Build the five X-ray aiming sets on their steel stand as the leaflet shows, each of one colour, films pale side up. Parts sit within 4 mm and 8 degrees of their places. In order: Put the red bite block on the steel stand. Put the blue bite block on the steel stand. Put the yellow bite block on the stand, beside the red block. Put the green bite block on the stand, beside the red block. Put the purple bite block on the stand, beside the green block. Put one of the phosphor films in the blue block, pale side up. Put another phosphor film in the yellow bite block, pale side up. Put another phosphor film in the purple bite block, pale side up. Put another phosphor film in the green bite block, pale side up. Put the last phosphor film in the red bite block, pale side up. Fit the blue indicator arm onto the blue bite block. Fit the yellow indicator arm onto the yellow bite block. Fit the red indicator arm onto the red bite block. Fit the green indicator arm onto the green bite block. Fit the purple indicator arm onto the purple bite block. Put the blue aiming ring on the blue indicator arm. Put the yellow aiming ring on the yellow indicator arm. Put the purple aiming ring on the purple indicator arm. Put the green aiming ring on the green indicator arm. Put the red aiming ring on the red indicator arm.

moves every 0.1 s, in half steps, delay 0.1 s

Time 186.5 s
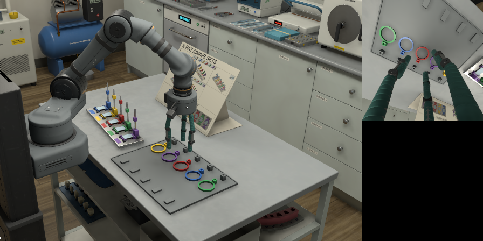C528 R506712604499600501407499462069e454606611

R551560443498460498500
R529556468498476498500
R512540490
R502518500499498496500
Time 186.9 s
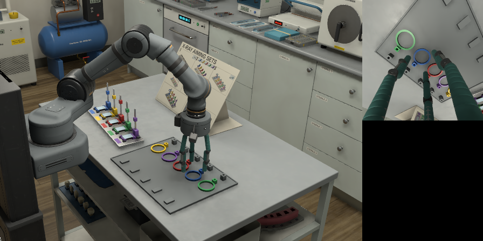C528 R515724593499600500420499440069e469615603

R500504502
hold
hold
R502508500500502500500
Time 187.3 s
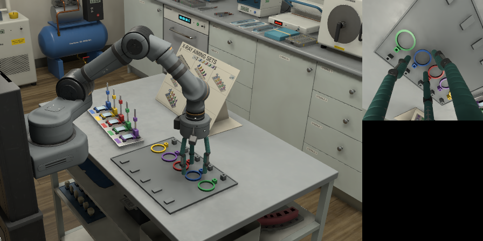C528 R515726593500600500420500440069e469616603

R502516500502504500500
R500524500
R500528500e506524499
R500520502
